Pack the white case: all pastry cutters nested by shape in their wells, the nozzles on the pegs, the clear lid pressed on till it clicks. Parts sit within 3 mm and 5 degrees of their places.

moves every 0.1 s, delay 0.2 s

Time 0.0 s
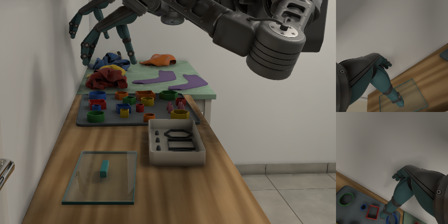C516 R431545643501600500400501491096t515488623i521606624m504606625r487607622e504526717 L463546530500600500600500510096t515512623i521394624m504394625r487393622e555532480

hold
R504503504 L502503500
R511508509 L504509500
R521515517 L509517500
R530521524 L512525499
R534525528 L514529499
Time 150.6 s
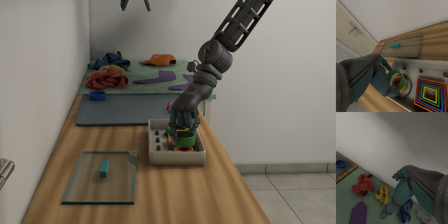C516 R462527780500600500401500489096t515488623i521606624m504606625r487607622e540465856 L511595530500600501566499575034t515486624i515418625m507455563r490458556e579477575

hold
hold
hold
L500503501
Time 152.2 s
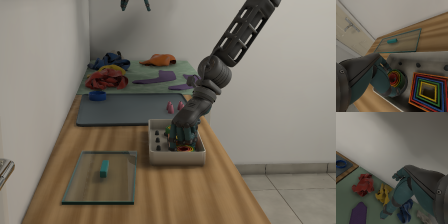C516 R462527780500600500401500489096t515488623i521606624m504606625r487607622e540465856 L511605530500600500566500575035t516487624i515418625m507455563r490457555e577487578

Lt501485498i501515498
Lt500495500i500505500
L501500500t500501500i500499500
Lt500503500i500497500
L500499500t500505500i500495500
L500497500t499515500i500487500m500501505r500502504
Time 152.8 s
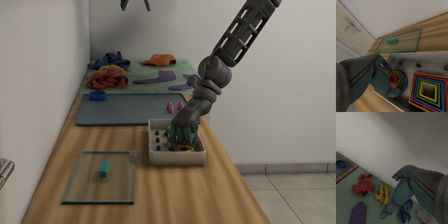C516 R462527780500600500401500489096t515488623i521606624m504606625r487607622e540465856 L511605530500600500566500575039t516489624i515415625m507455563r490457555e577487578

L500487500t499512500i500489500m500502507r500503506
L499477502i500495500m500502508r500503507
L492471515500503500500m500500506r500501506
L485474531500505500500m500499504r500500505
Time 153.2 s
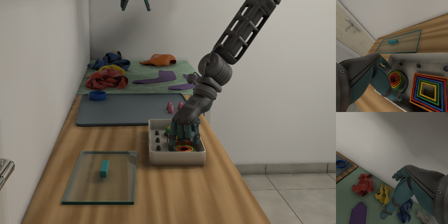C516 R462527780500600500401500489096t515488623i521606624m504606625r487607622e540465856 L511600531500600500566500575056t515501624i515403626m507457570r490460561e578483576

L479483544500507500500
L476493549501507500500
L474499551501507500500m500500501
L474501552500507501500
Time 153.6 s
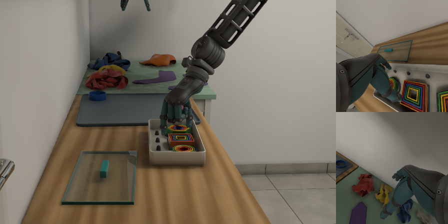C516 R462527780500600500401500489096t515488623i521606624m504606625r487607622e540465856 L503593546500600500572500569056t515502624i515405626m506456574r490460566e578475574

L475501552500508500500
L475500552500508500500e493515504
L474499551500507500500
L474500551500507500500
